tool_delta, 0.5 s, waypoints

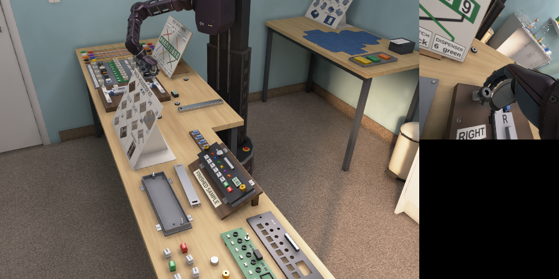R -329 868 2006, 1 100 0, 99 -1 -11, 22, tips 13 21 104, 20 55 105, 5 56 105, -8 34 48, -17 32 45. Base. Camera 1707, 0 55 83, 100 0 0

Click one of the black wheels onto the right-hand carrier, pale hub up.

R500502506499498501485t502523492i498488496m500488496r500501500l500500500 B500500500
